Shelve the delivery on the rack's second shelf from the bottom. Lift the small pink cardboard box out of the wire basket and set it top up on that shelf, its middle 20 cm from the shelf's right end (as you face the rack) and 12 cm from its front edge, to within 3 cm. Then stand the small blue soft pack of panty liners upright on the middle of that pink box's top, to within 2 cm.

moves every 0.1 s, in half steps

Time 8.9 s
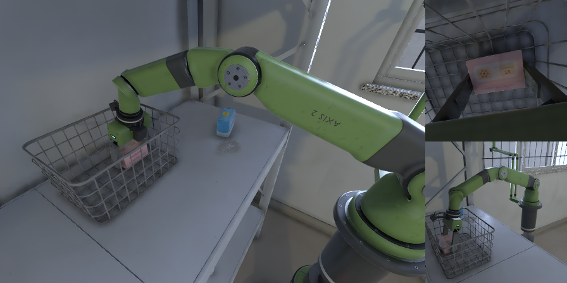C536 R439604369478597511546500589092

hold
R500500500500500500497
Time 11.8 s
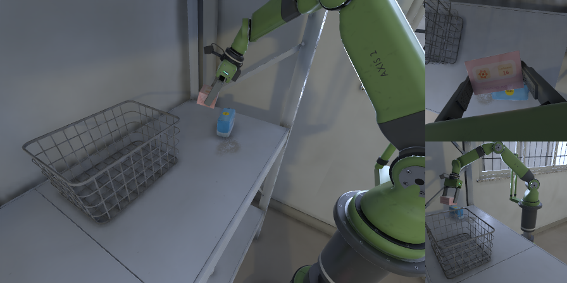C536 R500576414453588502510504599086

R607528487502510496500
R601530467503514490500
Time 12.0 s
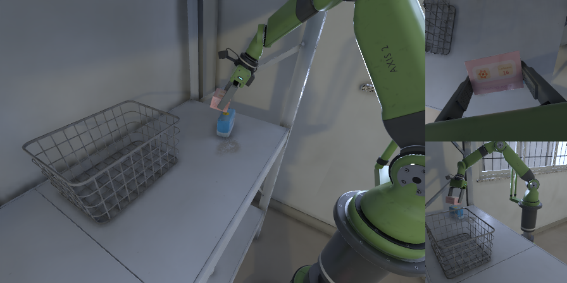C536 R509578414454589504513503599086

R594534450501516484500
R571546435499516480500
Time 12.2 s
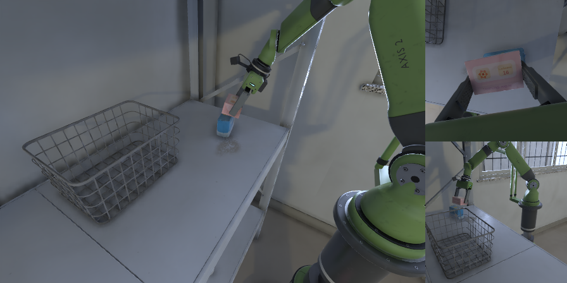C536 R521582408459591508520501598086

R545558431498516476500
R516564439496512478500
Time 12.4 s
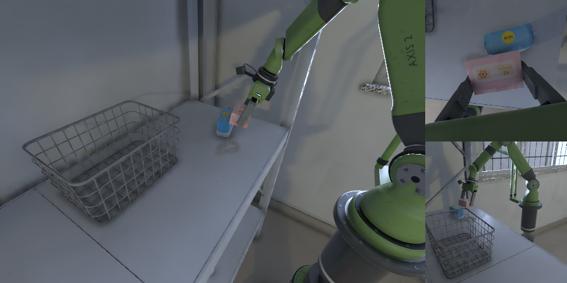C536 R527588401467594509526500597086

R499560454495508484500
R492550471495504490500
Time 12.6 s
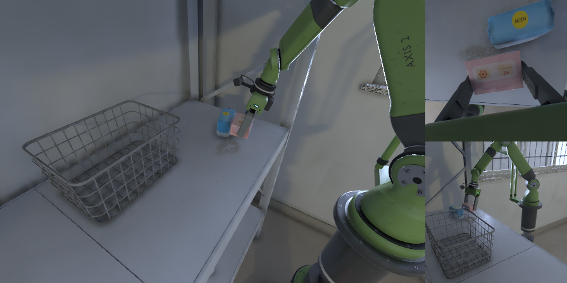C536 R527595396473596509529499596086

R489538483497502492500
R493522491
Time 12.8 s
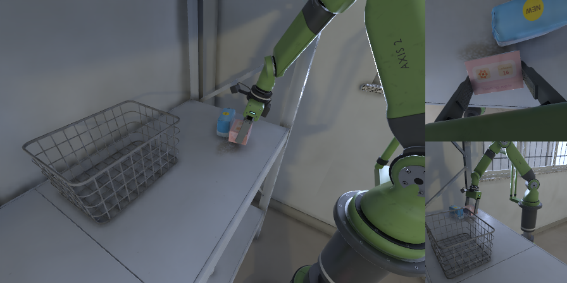C536 R526599394476597508530500596086

hold
hold
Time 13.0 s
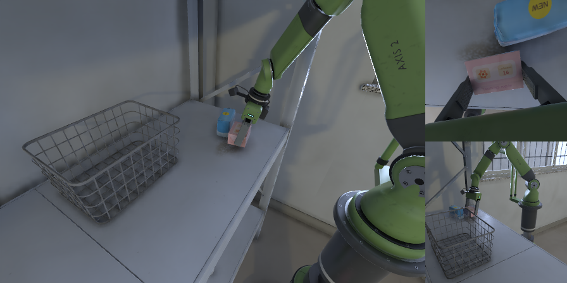C536 R526600394477597507530500595086

hold
R500510500
R500518500
